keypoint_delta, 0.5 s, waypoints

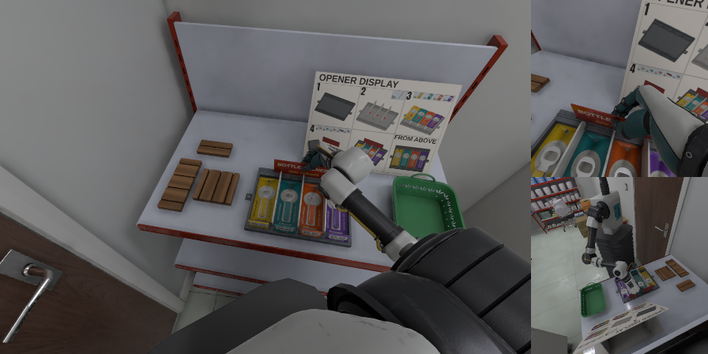R 127 621 506, -47 87 14, 25 -2 97, 0, tips 15 38 124, 24 52 126, 7 53 125, -10 43 56, -22 42 51. Base. Head -27 53. Camera 1540, 0 80 60, 100 0 0

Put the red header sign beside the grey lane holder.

R499498500496501483505500519t500493500i500511500m500510500r500498506l500498504 B500500500
